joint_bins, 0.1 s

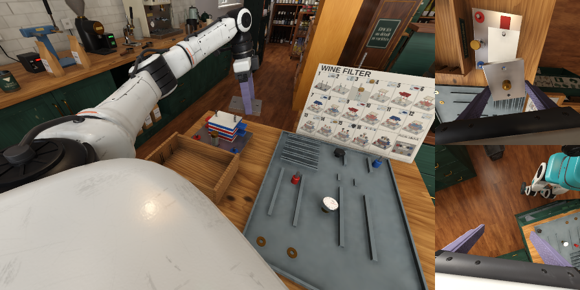R joints 170 54 -141 83 126 -115 17, 361 -420 419, 0 0 -100, 0 100 0, 128. L joints 86 55 -63 52 85 -99 -53, 570 483 180, 16 -19 -97, 76 65 -1, 94. Torso joints 389. Base. Head 54 41. Camera 120 69 505, 44 61 -66, 81 -59 0

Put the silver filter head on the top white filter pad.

128 128 128 128 128 128 128 255 125 134 130 125 132 126 106 167 128 128 128 128 128 128
